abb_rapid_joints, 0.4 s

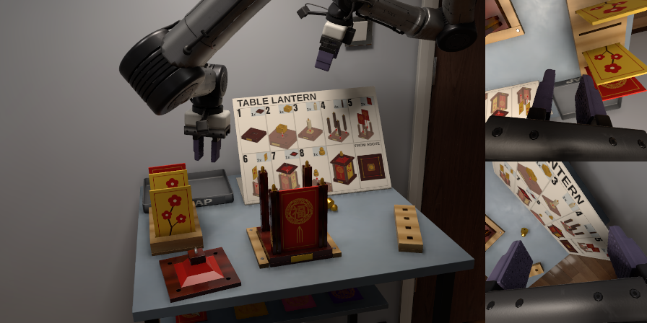R joints 11 44 -33 138 -151 102 32, 364 -240 369, 34 -3 -94, 32 -94 14, 94. L joints 42 33 -77 96 44 -82 0, 448 156 207, 6 7 -100, 89 45 9, 28. Torso joints 620. Base. Camera -301 895 593, 61 -70 -36, -77 -64 -6
T_ROB_R: MoveAbsJ [10.7,44.0,-32.7,138.0,-151.1,102.1,31.7], vmax, fine, tool0;
T_ROB_R: g_MoveTo 94.0;
T_ROB_L: MoveAbsJ [42.4,32.9,-77.5,95.7,44.1,-81.7,-0.2], vmax, fine, tool0;
T_ROB_L: g_MoveTo 28.1;
Set_torso [620.1];
Set_base [0.0,0.0,0.0];

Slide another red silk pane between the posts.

T_ROB_R: MoveAbsJ [10.6,44.0,-32.7,138.0,-151.1,102.0,31.7], vmax, fine, tool0;
T_ROB_L: MoveAbsJ [50.9,28.0,-85.2,83.3,44.0,-77.6,-32.8], vmax, fine, tool0;
Set_base [-0.1,-0.1,0.0];
